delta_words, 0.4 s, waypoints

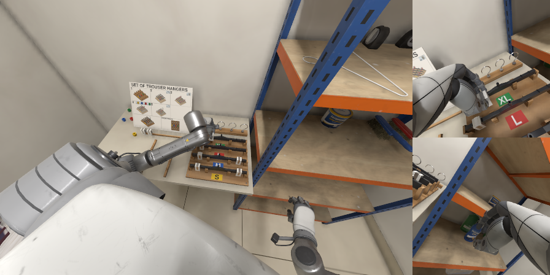R 371 671 151, 23 87 44, 41 -49 77, 26, tips 15 30 134, 25 71 135, 6 72 136, -11 72 131. L 28 602 510, 22 98 -4, -15 -1 -99, 17, tips 16 -34 134, 26 -68 135, 7 -67 135, -11 -46 60. Base. Head 33 51. Camera 1593, 0 78 63, 100 0 0

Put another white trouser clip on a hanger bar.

R right 0 tipaway 0 open 1t500500500m500500499 L right 99 up 1 near 30 tipaway 0 close 14t499489497i499504499m499506498r500501501
